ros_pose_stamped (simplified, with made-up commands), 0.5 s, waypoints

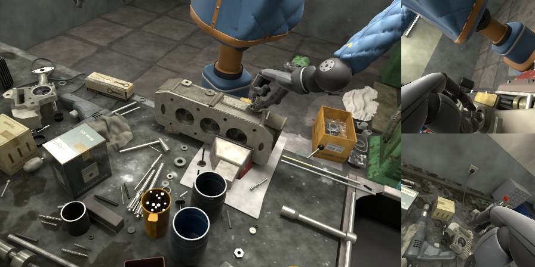R 524 79 367, 0 0 -100, 100 0 0, 96, tips 17 -13 122, 29 106 123, 6 107 125, -18 107 121. L 220 425 182, 40 -21 -89, 6 98 -21, 1, tips 18 -35 123, 25 -60 125, 6 -44 66, -13 -41 58. Camera 712 892 647, -42 -61 -68, -87 49 9
right_pose: {position: {x: 0.5241, y: 0.0793, z: 0.3667}, orientation: {x: 0.707, y: 0.707, z: -0.001, w: 0.000}}
right_gripper: {position: 0.0960}
right_thumb: {thumb_x: 0.0168, thumb_y: -0.0127, thumb_z: 0.1219}
right_index: {index_x: 0.0291, index_y: 0.1059, index_z: 0.1235}
right_middle: {middle_x: 0.0056, middle_y: 0.1070, middle_z: 0.1246}
right_ring: {ring_x: -0.0180, ring_y: 0.1068, ring_z: 0.1211}
left_pose: {position: {x: 0.2198, y: 0.4254, z: 0.1819}, orientation: {x: 0.008, y: 0.972, z: -0.108, w: 0.206}}
left_gripper: {position: 0.0008}
left_thumb: {thumb_x: 0.0184, thumb_y: -0.0346, thumb_z: 0.1228}
left_index: {index_x: 0.0247, index_y: -0.0600, index_z: 0.1248}
left_middle: {middle_x: 0.0056, middle_y: -0.0438, middle_z: 0.0657}
left_ring: {ring_x: -0.0133, ring_y: -0.0407, ring_z: 0.0583}

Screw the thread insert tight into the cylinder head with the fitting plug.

right_pose: {position: {x: 0.5235, y: 0.0789, z: 0.3664}, orientation: {x: 0.707, y: 0.707, z: -0.001, w: 0.000}}
left_pose: {position: {x: 0.2217, y: 0.4221, z: 0.1822}, orientation: {x: 0.412, y: 0.881, z: -0.182, w: 0.145}}
left_gripper: {position: 0.0000}
left_thumb: {thumb_x: 0.0212, thumb_y: -0.0673, thumb_z: 0.1072}
left_index: {index_x: 0.0217, index_y: -0.0261, index_z: 0.1049}
left_middle: {middle_x: 0.0056, middle_y: -0.0448, middle_z: 0.0635}
left_ring: {ring_x: -0.0134, ring_y: -0.0421, ring_z: 0.0564}
